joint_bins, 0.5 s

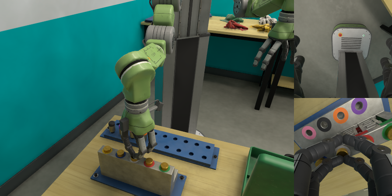R joints 37 18 12 68 138 123 81, 461 -478 134, 1 1 -100, 94 34 1, 0, tips 18 -6 146, 18 7 146, -18 7 144, -18 -6 144. L joints -18 -46 87 74 115 154 -138, 372 106 284, 0 0 -100, 0 -100 0, 126, tips 18 74 147, 18 -74 147, -18 -74 147, -18 74 147. Torso joints 792. Base. Camera 904 -635 595, -79 33 -51, 39 92 -1

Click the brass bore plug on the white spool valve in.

116 122 144 140 108 162 119 0 128 128 128 128 128 128 128 128 128 128 128 128 129 124 128 132 129 127 128 255 128 128 128 128 128 128 128 128 128 128 128 128 129 128 128 128
